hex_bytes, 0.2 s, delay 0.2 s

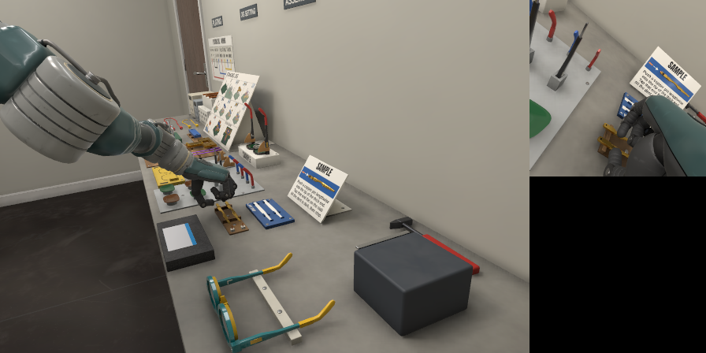R -137 359 788, 10 99 4, 92 -11 37, 7, tips 18 31 107, 18 62 108, 6 44 74, -10 40 66, -22 39 60. Base. Camera 382, -3 35 94, 100 7 0

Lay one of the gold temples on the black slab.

8037F782B800800800EDA800800800800800800800800800800800800800800800800800800
